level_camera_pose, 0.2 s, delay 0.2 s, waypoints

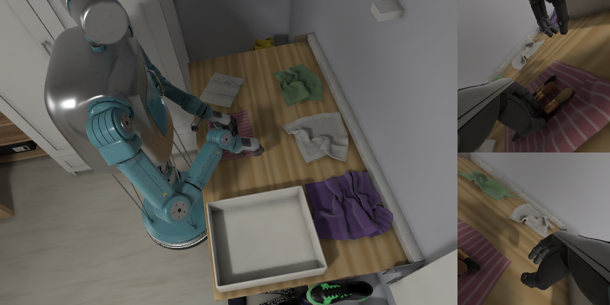R -27 1053 670, -3 99 13, 99 1 14, 31, tips 15 24 124, 22 70 125, 4 70 125. L -136 1115 828, 3 100 0, -100 3 -8, 23, tips 15 -28 124, 21 -66 126, 4 -66 125. Base. Camera 1915, -9 84 54, 99 11 0
R493763418497599513599501514031t500500500i500500500m500500500 L466779457503600500400503492023t500500500i500500500m500500500 B500500500

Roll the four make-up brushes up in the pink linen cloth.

Rm500501500 L465780457501600500400502492012t500496500i500506500m500505500
